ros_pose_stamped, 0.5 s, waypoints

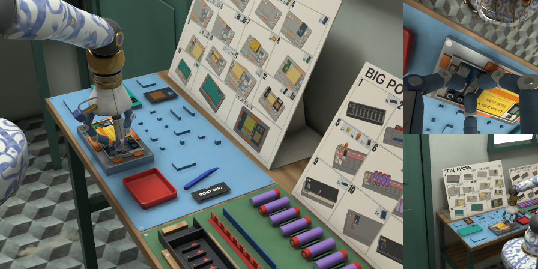R 355 -161 39, 0 1 -100, 29 96 1, 20, tips 0 -17 133, 16 10 132, -16 9 133. Base. Camera -206 -1054 717, 57 62 -53, 73 -68 0
pose: {position: {x: 0.3548, y: -0.1605, z: 0.0390}, orientation: {x: -0.146, y: -0.989, z: -0.003, w: 0.001}}
gripper: {position: 0.0199}
thumb: {thumb_x: 0.0000, thumb_y: -0.0169, thumb_z: 0.1325}
index: {index_x: 0.0162, index_y: 0.0095, index_z: 0.1324}
middle: {middle_x: -0.0159, middle_y: 0.0088, middle_z: 0.1327}
base: {forward: 0.0000, left: 0.0000, turn_left: 0.000}

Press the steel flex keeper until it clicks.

pose: {position: {x: 0.3576, y: -0.1532, z: 0.0338}, orientation: {x: -0.145, y: -0.989, z: -0.003, w: 0.001}}
gripper: {position: 0.0049}
thumb: {thumb_x: 0.0000, thumb_y: -0.0096, thumb_z: 0.1326}
index: {index_x: 0.0089, index_y: 0.0052, index_z: 0.1325}
middle: {middle_x: -0.0097, middle_y: 0.0050, middle_z: 0.1327}
